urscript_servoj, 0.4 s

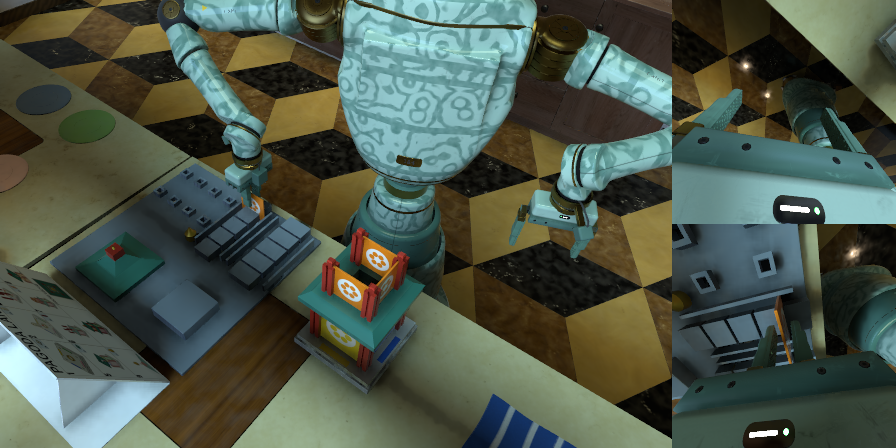R joints 54 85 -94 132 73 -71 11, 249 -360 73, 0 0 -100, -91 41 0, 21. L joints 79 72 -82 131 -132 106 -154, 348 296 218, -1 -1 -100, 0 -100 1, 110. Torso joints 357. Base. Camera 1108 12 1009, -66 -12 -74, -23 97 5
servoj([0.9490, 1.4813, -1.6446, 2.3023, 1.2736, -1.2464, 0.1945]) # right
rq_move(207) # right
servoj([1.3721, 1.2572, -1.4248, 2.2913, -2.3061, 1.8426, -2.6930]) # left
rq_move(0) # left
set_torso([0.357])
set_base([0.000, 0.000, 0.0000])

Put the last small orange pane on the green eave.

servoj([0.9161, 1.4441, -1.6604, 2.2553, 1.2160, -1.2029, 0.1989]) # right
set_base([0.000, 0.000, -0.0001])
